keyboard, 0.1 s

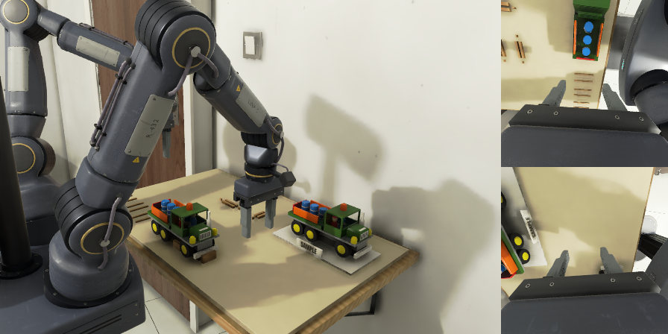R 27 421 810, -1 100 1, -74 0 -67, 60. L -250 321 1004, 0 100 0, -74 0 -67, 70. Base. Camera 531, 1 33 95, 100 -2 0

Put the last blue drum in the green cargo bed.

L> a1 w1
